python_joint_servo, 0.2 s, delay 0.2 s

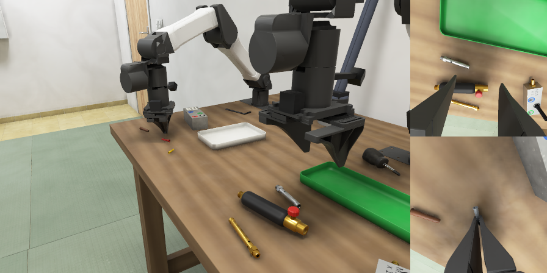R joints 15 49 59 72 89 -43, 489 -211 12, -1 1 -100, -85 53 1, 5. L joints 1 24 78 77 91 3, 397 294 111, 2 2 -100, -4 100 1, 66. Camera 774 597 325, -43 -82 -37, -88 47 -3
right.servo_j([0.268, 0.859, 1.036, 1.256, 1.561, -0.744])
right.gripper.move(0.005)
left.servo_j([0.018, 0.411, 1.364, 1.351, 1.586, 0.057])
left.gripper.move(0.066)

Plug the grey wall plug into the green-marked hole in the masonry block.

right.servo_j([0.268, 0.855, 0.956, 1.330, 1.542, -0.716])
right.gripper.move(0.000)
left.servo_j([0.144, 0.323, 1.495, 1.216, 1.569, -0.082])
left.gripper.move(0.022)
